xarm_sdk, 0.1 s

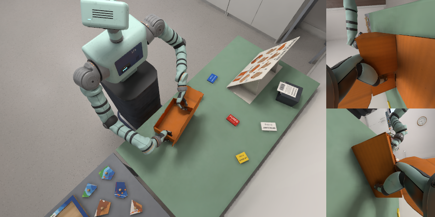R 482 -118 26, 37 27 -89, -27 95 18, 6, tips 12 31 103, 17 50 103, 4 49 104. L 429 105 37, 78 -3 -63, -4 99 -9, 1, tips 11 -30 104, 17 -45 106, 4 -44 105. Base. Camera 704 -328 1143, -31 27 -91, 72 69 -4
right.set_servo_cartesian([482.3, -117.6, 26.4, 168.6, 25.2, -169.1])
right.set_gripper_position(63)
right.move_thumb(11.5, 31.0, 102.8)
right.move_index(17.4, 49.7, 102.9)
right.move_middle(3.8, 49.3, 104.3)
left.set_servo_cartesian([429.2, 105.2, 37.3, -171.5, 50.7, -171.1])
left.set_gripper_position(14)
left.move_thumb(11.3, -30.3, 103.7)
left.move_index(17.1, -44.7, 105.7)
left.move_middle(3.6, -43.8, 105.3)
base.move(0.0, 0.0, 0.0)

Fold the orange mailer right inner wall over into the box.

right.set_servo_cartesian([483.8, -117.2, 19.8, 168.0, 26.0, -168.8])
right.set_gripper_position(0)
right.move_thumb(14.3, 44.5, 97.9)
right.move_index(17.3, 48.0, 102.3)
right.move_middle(3.6, 46.3, 103.0)
left.set_servo_cartesian([421.4, 106.1, 44.9, -171.6, 50.9, -171.2])
left.set_gripper_position(74)
left.move_thumb(11.8, -25.8, 103.7)
left.move_index(17.1, -50.7, 105.6)
left.move_middle(3.6, -49.9, 105.3)
base.move(0.0, 0.1, 0.0)
